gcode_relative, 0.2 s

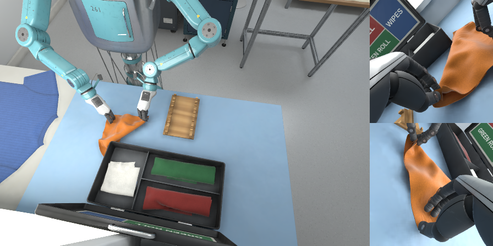R 488 38 865, 2 2 -100, 64 77 2, 20, tips 15 30 123, 21 64 125, 4 65 125. L 475 217 893, 21 -1 -98, -98 7 -21, 0, tips 15 -44 122, 22 -56 125, 4 -55 124. Base. Camera 894 441 1683, -46 -4 -89, -14 99 3

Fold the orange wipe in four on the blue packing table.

T1 G91 G1 X1.1 Y0.8 Z0.1 A0.0 B0.0 C0.0 S15.5
T1 M100 (thumb) -0.9 -9.4 2.1
T1 M100 (index) 0.0 4.7 1.3
T1 M100 (middle) 0.0 1.1 1.3
